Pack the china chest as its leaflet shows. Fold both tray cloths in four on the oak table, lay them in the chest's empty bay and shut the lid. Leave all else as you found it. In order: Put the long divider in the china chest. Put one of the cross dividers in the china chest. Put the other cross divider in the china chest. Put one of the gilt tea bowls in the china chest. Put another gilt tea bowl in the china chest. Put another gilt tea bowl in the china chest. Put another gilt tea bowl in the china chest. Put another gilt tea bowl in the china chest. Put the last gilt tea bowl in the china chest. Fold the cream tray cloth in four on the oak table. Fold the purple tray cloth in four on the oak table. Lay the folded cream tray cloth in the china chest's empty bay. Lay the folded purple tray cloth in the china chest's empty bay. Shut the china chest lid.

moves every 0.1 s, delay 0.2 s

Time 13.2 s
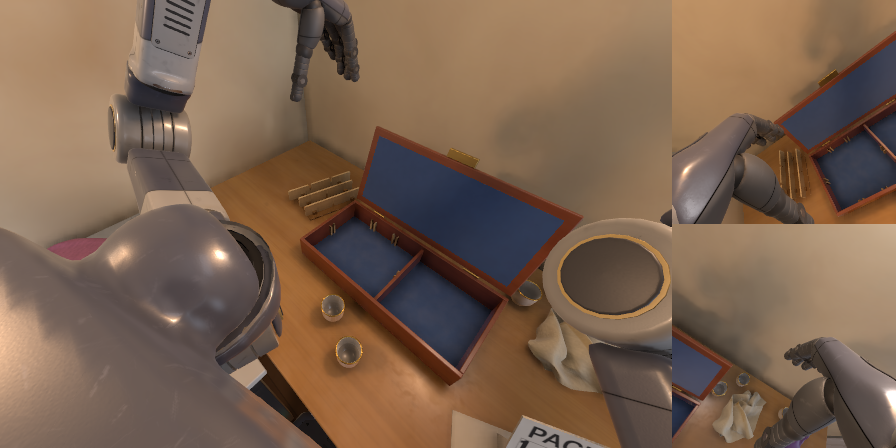C548 R610531306500600500571500571096t515488623i521606624m504606625r487607622l472604602e560547271 L498539355500600499429500429096t515512623i521394624m504394625r487393622l472396602e434549335 E545547

L498515510500495499500t500493502i500504501m500502500e486504491
L497522515500493499500t500497501i500503501m500503500r500503500e478504485
L496527519500491498500t500491502i500504501m500503500r500503500l500502501e477502482
L496531522500490498500t500480504i500511503m500508501r500505500l500503502e483509487
L496532524499489498500t500497500i500504500m500501500l500502501e492515495
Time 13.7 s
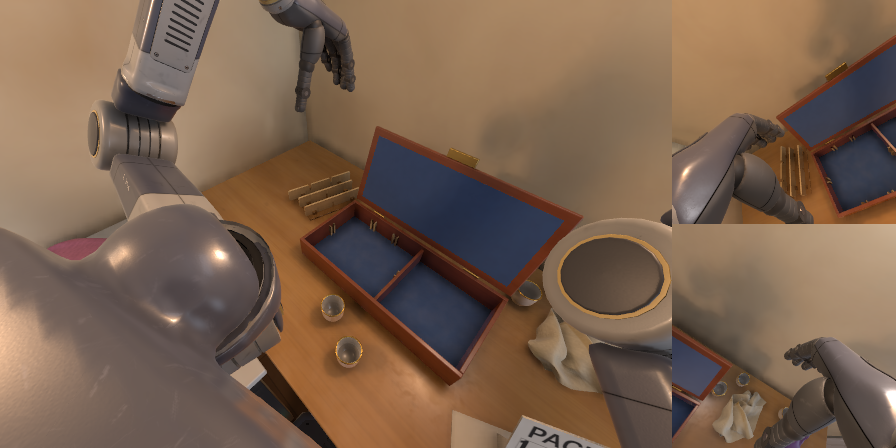C548 R610531306500600500571500571096t515488623i521606624m504606625r487607622l472604602e560547271 L497545360501600499435500424096t515508624i521397625m504396625r488396622l472398603e428551331 E545547

L497532524500489498500t500491501i500506501m500503500r500505500l500504502
R501500498 L496533524500489498500t500509497i500497498m500502499l500501501
L496532523500489499500t500504498i500499498m500504500r500505500l500503501
L496532523500489499500t500506498i500499498m500505500
L496532523500489498500t500499499i500502498m500505500r500505500l500502501e501516500
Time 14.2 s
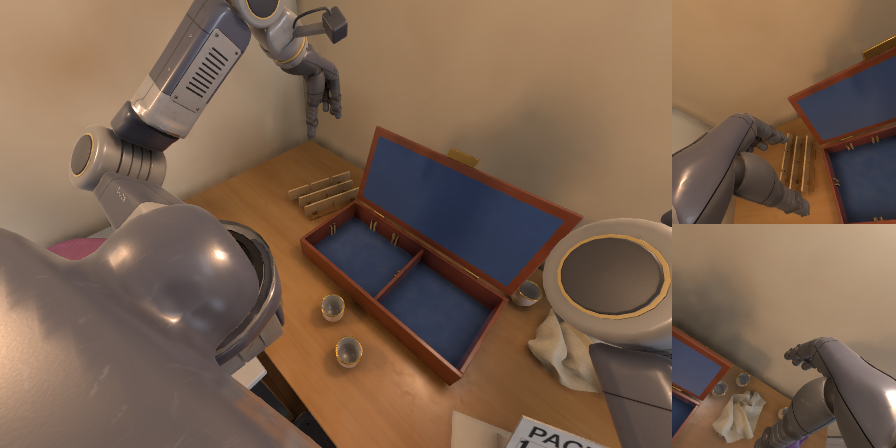C548 R610532306500600500571500571096t515488623i521606624m504606625r487607622l472604602e560547271 L495564374505600498452500412078t515497627i521408628m504401625r488403622l472404606e422559327 E545547

L496532523500489498500t500496500i500500499m500505500l500503501e500515499
L496532523500489499500t500496500i500502499m500505500r500505500l500505502e501516500
L496532524500489499500t500496500i500504500m500505500l500503501e504516502
L496531523500490498500t500496500m500505500r500504500l500504501e505516502
L497528520500491498500t500496500i500505500m500504500
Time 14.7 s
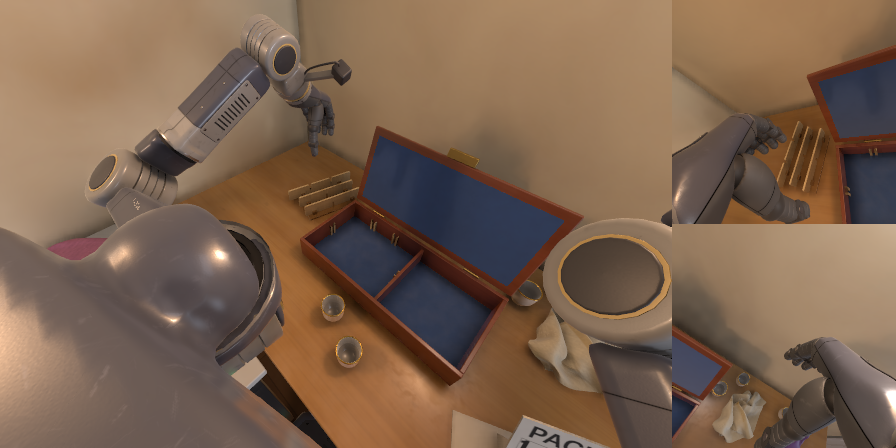C548 R610531306500600500571500571096t515488623i521606624m504606625r487607622l472604602e560546271 L493582388508600498471500404077t515499625i521407626m504408625r488409622l472407608e423568327 E545547

L497524517500492499500t500496500i500504500m500503500r500502500l500503501
L498517512500494500500t500498500i501500500m500501500
L499509507501496500500t500488500i500505500m500504500r500501500
L499504502t500498500i500501500m500501500
Lt500493500i500505500m500503500
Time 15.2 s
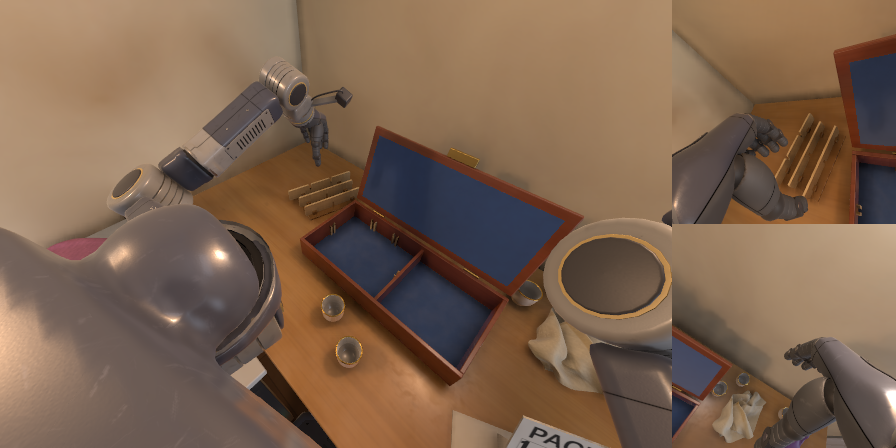C548 R610531306500600500571500571096t515488623i521606624m504606625r487607622l472604602e560546271 L492597399510599498487500401066t515494625i521414625m504414625r488413622l472412609e425575328 E545547

Lt500504500i500499500m500499500
L500498498
hold
hold
L500498498
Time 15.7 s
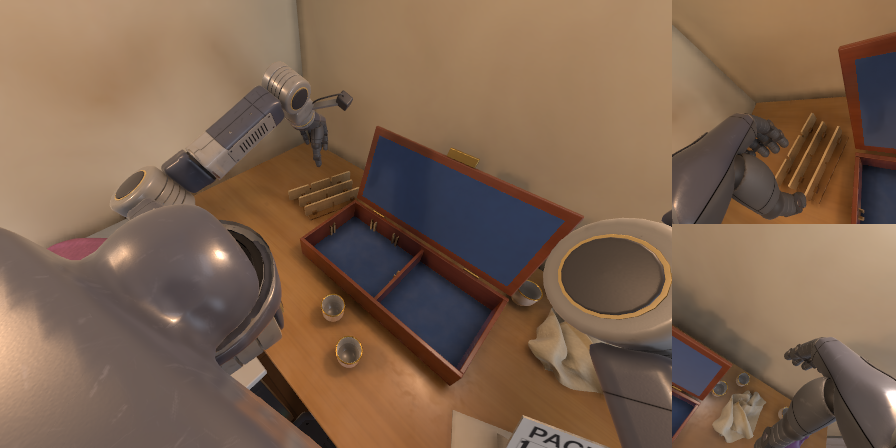C548 R610531306500600500571500571096t515488623i521606624m504606625r487607622l472604602e560546271 L491598400510599499489500401061t515491625i521415626m504415625r488414622l472412609e425576328 E545547

L500497497
hold
hold
hold
L500503502500498500500t500499500r500501500l500501500
L499507506500496499500t500498500i500502500m500502500r500503500l500502500
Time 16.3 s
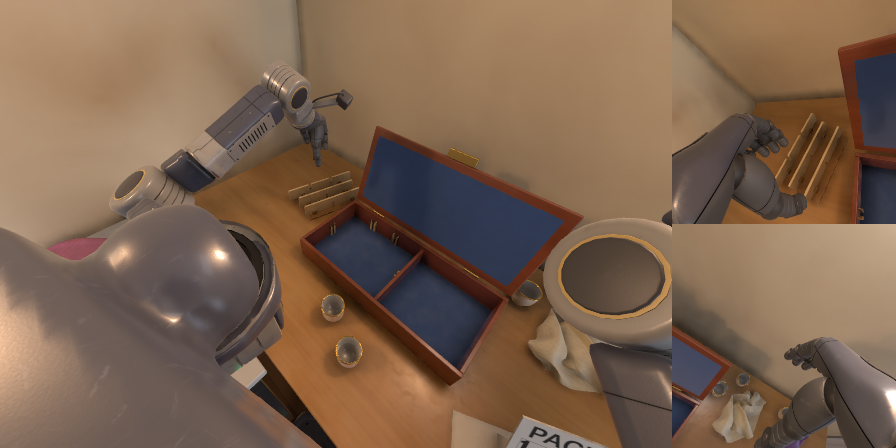C548 R610531306500600500571500571096t515488623i521606624m504606625r487607622l472604602e560546271 L491598400510599499489500401062t515492625i521415626m504415625r488414622l472412609e425576328 E545547

L498512512500494499500t500493500i500504500
L498518519500491499500t500498500i500503500m500503500r500503500l500503500
L497524524501489499500t500494500i500503500r500503500l500503500e511506507
L496527527501488499500t501483497i500510499m500506499r500505500l500505500e512506507
L496527528501487498500t500499500i500501500m500501500
